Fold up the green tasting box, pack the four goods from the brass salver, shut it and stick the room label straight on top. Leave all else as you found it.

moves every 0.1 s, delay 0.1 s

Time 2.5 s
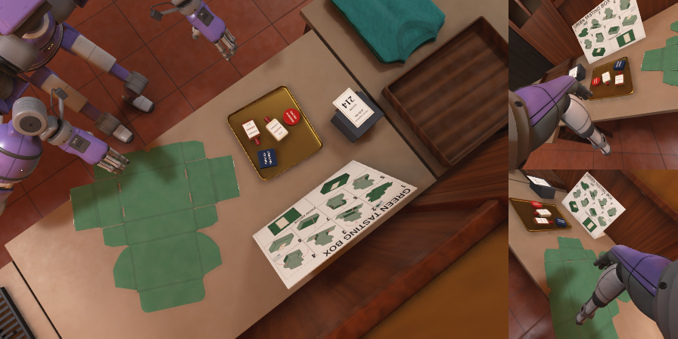C581 R400742298500600500585500447096t515488623i521606624m504606625r487607622e328725265 L471743378500600500415500553096t515512623i521394624m504394625r488393622e446732457

hold
R500497500 L500497500
R500490500e505501502 L499490500e500500495
R499482501e507498504 L499482500e499496492
R499477500e506491504 L500476500e498490492
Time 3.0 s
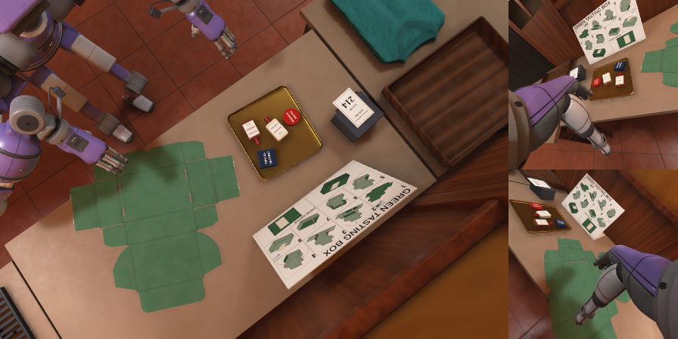C581 R400738298500600500585500447096t515488623i521606624m504606625r487607622e329725265 L471740378500600500415500553096t515512623i521394624m504394625r488393622e446732456

R500474500e507487504 L500473500500500499500e499487491
R501472500e508485504 L500472500e500485491
R500476500e506486504 L500476500500500500500e499485493
R500479500e505487504 L501479500e499486493
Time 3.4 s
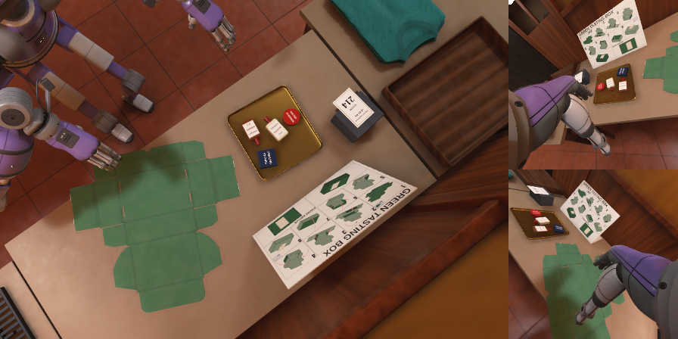C581 R400727298500600500585500447096t515488623i521606624m504606625r487607622e332720267 L471728378501600499415501553096t515512623i521394624m504394625r488393622e446726452

R501480500e505488504 L501481500e499487493
R501484500e503491504 L500485499e498489494
Re501497504 L500493499e497495496
L500499500500500501500e499500496
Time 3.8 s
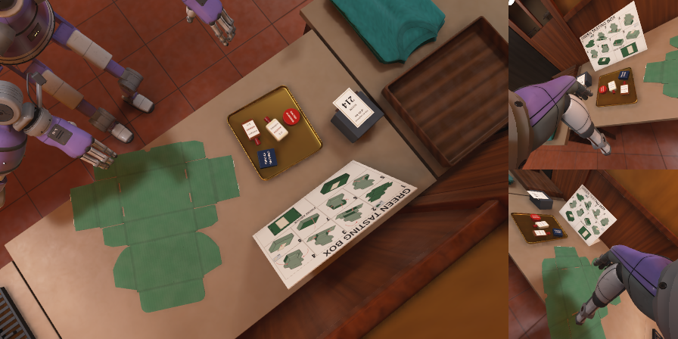C581 R400719298500600500585500447096t515488623i521606624m504606625r487607622e334714269 L471721378501600499415501553096t515512623i521394624m504394625r488393622e445721449

hold
hold
hold
hold
